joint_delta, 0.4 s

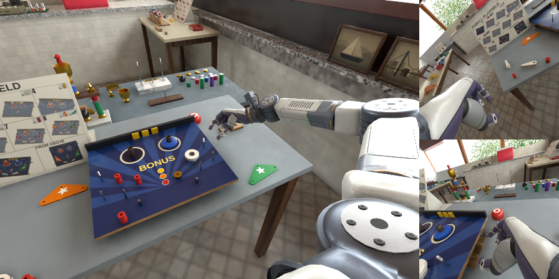R joints 67 79 -88 76 155 -33 -19, 579 -464 850, 17 73 -66, 97 -22 0, 32, tips 15 15 124, 15 79 125, 7 43 74, -10 40 65, -21 39 60. L joints 52 118 -47 128 101 -49 12, 378 438 1007, 0 0 -100, -99 11 0, 15, tips 16 -26 124, 15 -68 126, 6 -44 74, -10 -40 66, -21 -39 60. Torso joints 615. Base. Head -39 40. Camera 115 -54 1335, 59 -49 -65, -64 -77 0

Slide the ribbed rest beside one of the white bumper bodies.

R514480475531416556553501t500500500i500500500m500500500r500500500l500500500 Lt500500500i500500500m500500500r500500499l500500500
